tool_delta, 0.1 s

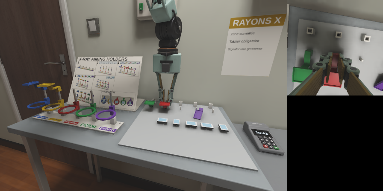R 109 245 622, 1 100 5, 96 0 -27, 15. Camera 284, 0 31 95, 100 1 0

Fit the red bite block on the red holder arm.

R501500491500498500485
